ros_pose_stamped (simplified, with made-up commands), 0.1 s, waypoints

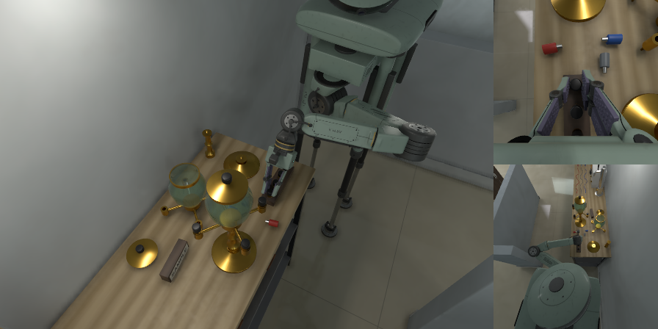R 623 15 56, 52 6 -85, 11 -99 0, 21. Base. Camera 1170 336 922, -52 -40 -76, -60 80 -1
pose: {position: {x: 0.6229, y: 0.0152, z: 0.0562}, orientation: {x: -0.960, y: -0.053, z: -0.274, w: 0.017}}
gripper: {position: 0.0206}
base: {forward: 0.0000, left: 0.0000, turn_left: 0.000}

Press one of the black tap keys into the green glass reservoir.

pose: {position: {x: 0.6236, y: 0.0144, z: 0.0732}, orientation: {x: -0.960, y: -0.053, z: -0.274, w: 0.016}}
gripper: {position: 0.0121}
base: {forward: 0.0007, left: 0.0001, turn_left: 0.000}
